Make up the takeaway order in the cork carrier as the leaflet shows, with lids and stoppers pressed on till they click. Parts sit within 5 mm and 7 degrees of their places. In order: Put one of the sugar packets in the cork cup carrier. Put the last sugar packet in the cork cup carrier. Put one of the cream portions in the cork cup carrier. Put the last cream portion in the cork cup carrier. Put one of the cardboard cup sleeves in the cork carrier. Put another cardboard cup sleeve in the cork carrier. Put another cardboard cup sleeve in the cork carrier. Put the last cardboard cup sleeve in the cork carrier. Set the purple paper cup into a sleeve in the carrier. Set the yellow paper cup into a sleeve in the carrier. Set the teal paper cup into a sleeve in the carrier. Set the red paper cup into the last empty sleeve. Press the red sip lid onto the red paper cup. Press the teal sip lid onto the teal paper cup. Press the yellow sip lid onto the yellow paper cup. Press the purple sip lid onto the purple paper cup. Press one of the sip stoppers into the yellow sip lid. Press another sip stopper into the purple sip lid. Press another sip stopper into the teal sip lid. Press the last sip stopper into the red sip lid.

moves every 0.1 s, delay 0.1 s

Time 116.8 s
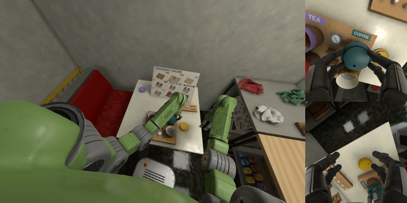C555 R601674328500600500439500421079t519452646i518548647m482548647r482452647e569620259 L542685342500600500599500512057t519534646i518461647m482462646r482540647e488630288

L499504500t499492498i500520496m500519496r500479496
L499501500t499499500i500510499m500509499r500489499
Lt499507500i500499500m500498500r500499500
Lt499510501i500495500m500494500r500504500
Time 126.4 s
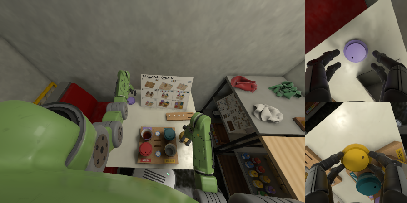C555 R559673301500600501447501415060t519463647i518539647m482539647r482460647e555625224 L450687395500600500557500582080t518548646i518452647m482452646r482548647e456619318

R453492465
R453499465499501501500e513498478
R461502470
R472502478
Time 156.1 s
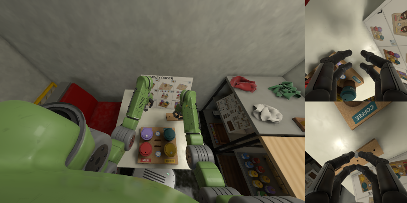C555 R554678340500600501416499554007t518490647i518513647m482505645r482494645e555627265 L492665355500600500566500575020t519518647i518482647m482482647r482518647e469622284

R475478453
R475478453 L500500499
R475478453
R476479455
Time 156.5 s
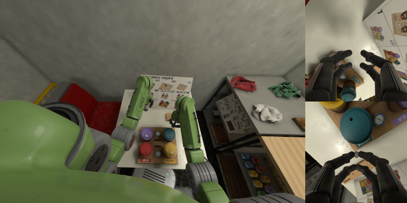C555 R543668321500600501416499554007t518490647i518513647m482505645r482494645e552627248 L492665355500600500566500575020t519518647i518482647m482482647r482518647e469623284

R480482462
R485487471
R491493483
R496497492
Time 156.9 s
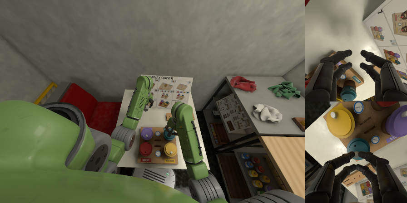C555 R536661307500600501416500554006t518490647i518513647m482505645r482494645e553625237 L492665355500600500566500575020t519518647i518482647m482482647r482518647e469623285

hold
R500500499
hold
R501505498
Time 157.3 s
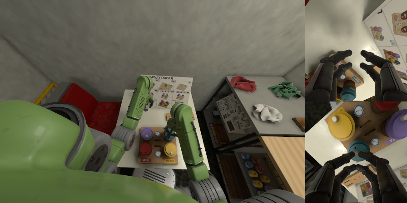C555 R535661306500600500416500554006t518490647i518513647m482505645r482494645e553624235 L492665355500600500566500575020t519518647i518482647m482482647r482518647e469623284

R502514496e501506494
R502518496e502507493
R501517497
R500512498
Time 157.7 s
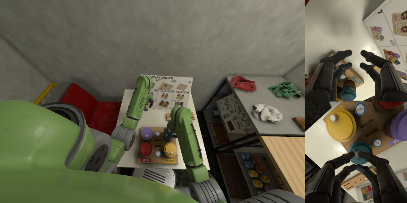C555 R536666305500600500416500554006t518490647i518513647m482505645r482494645e553625234 L492664355500600500566500575020t519518647i518482647m482482647r482518647e469622284

R500508499
R499505499
R500503499
R500502499
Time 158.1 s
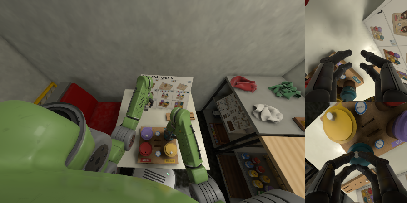C555 R536670305500600500416500554006t518490647i518513647m482505645r482494645e553628233 L492664355500600500566500575020t519518647i518482647m482482647r482518647e469622284

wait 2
R500500499
hold
R500501499
R500503499
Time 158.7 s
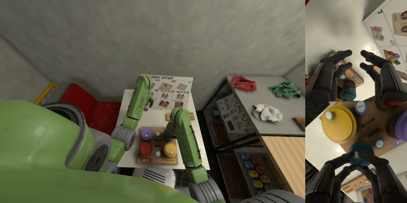C555 R536670305500600500416500554006t518490647i518513647m482505645r482494645e553628233 L492664355500600500566500575020t519518647i518482647m482482647r482518647e469622284

R500504499
R500505499
hold
R501502499
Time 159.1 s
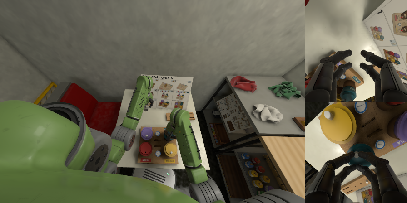C555 R536672305500600500416500554006t518490647i518513647m482505645r482494645e553629233 L492664355500600500566500575020t519518647i518482647m482482647r482518647e469622284

hold
hold
Rt500511495i500483493m500487494r500513494
R500501499t500504498i500494498m500495498r500505498
